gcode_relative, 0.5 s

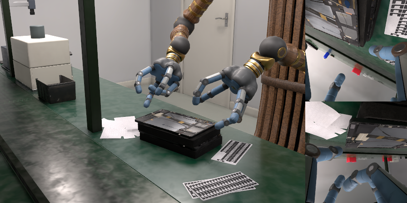R 600 -151 135, 74 37 -56, 7 78 62, 89, tips 0 -55 179, -22 0 138, 0 54 179, -54 0 179. L 569 106 139, 73 -22 -65, -57 32 -75, 87, tips 0 53 179, 144 0 160, 0 -54 179, -146 0 157. Camera 1280 827 478, -55 -79 -29, -82 57 -1

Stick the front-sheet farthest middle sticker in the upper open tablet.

T1 G91 G1 X-22.8 Y-50.3 Z24.0 A0.0 B0.0 C0.0 S89.7
T2 G91 G1 X-0.4 Y19.6 Z-19.8 A7.1 B11.2 C-9.3 S42.7
T2 M100 (thumb) 0.0 -18.4 0.1
T2 M100 (middle) 0.0 16.9 0.1
